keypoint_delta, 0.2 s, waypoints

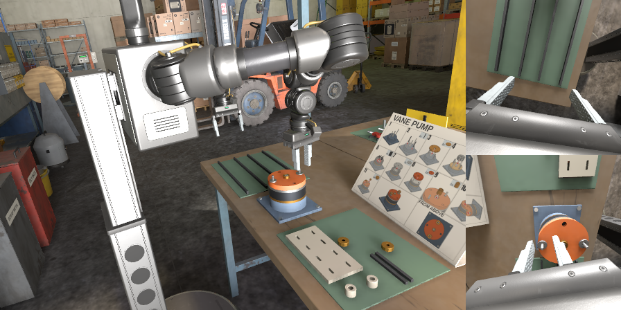R 181 426 944, 0 100 0, -85 0 -53, 37. L -61 428 1393, 9 97 -23, -93 0 -37, 110. Base. Camera 575, -4 37 93, 99 11 0

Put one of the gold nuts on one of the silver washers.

R514517450494500514504500488 L501499499499501500499501500 B500500500
